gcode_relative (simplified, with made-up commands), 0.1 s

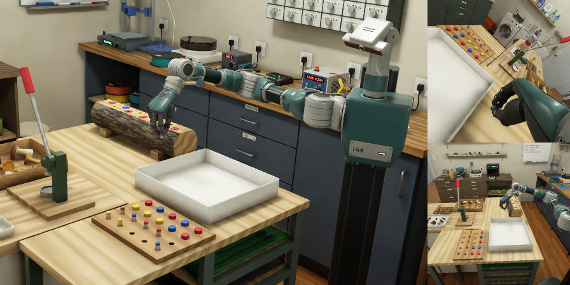R 250 -651 152, -1 0 -100, 96 -27 -1, 2, tips 16 37 124, 24 53 125, 6 56 125, -10 43 56, -22 42 51. Base. Camera 1940 121 800, -89 -31 -34, -35 93 6

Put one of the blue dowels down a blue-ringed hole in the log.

G91 G1 X-20.6 Y-11.1 Z2.4 A-0.1 B0.0 C0.3 S0.0
M100 (middle) -0.3 -1.1 -0.5
